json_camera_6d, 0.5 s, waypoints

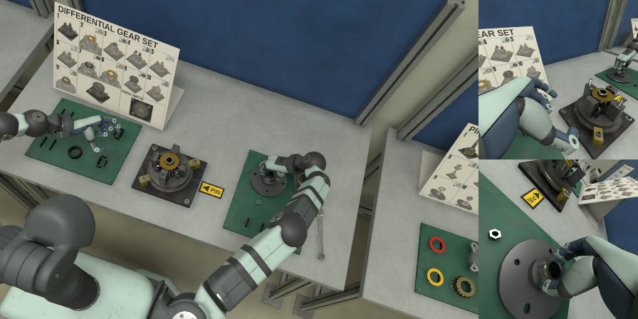R 102 52 1260, -14 43 89, -88 -47 10, 28, tips 12 16 104, 20 57 105, 5 56 105, -8 34 53. L -367 -54 1086, 57 64 52, -47 77 -44, 39, tips 12 -4 97, 13 -75 98, 6 -36 62, -8 -34 55. Base. Camera 2039, 13 -43 -89
{"right": {"position": [0.102, 0.052, 1.260], "rotation": [-0.464, 0.767, -0.443, -0.876, -0.473, 0.097], "gripper": 0.028, "thumb": [0.012, 0.016, 0.104], "index": [0.020, 0.057, 0.105], "middle": [0.005, 0.056, 0.105], "ring": [-0.008, 0.034, 0.053]}, "left": {"position": [-0.367, -0.054, 1.086], "rotation": [0.680, -0.004, -0.733, -0.467, 0.769, -0.437], "gripper": 0.039, "thumb": [0.012, -0.004, 0.097], "index": [0.013, -0.075, 0.098], "middle": [0.006, -0.036, 0.062], "ring": [-0.008, -0.034, 0.055]}, "base": [0.000, 0.000, 0.000]}

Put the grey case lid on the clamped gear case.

{"right": {"position": [0.103, 0.049, 1.254], "rotation": [-0.464, 0.768, -0.442, -0.875, -0.476, 0.091], "gripper": 0.013, "thumb": [0.015, 0.041, 0.097], "index": [0.019, 0.043, 0.101], "middle": [0.004, 0.044, 0.100], "ring": [-0.008, 0.035, 0.048]}, "left": {"position": [-0.366, -0.054, 1.085], "rotation": [0.680, -0.004, -0.733, -0.466, 0.769, -0.437], "gripper": 0.039, "thumb": [0.013, -0.004, 0.097], "index": [0.013, -0.074, 0.098], "middle": [0.006, -0.036, 0.062], "ring": [-0.008, -0.034, 0.055]}, "base": [0.000, 0.000, 0.000]}
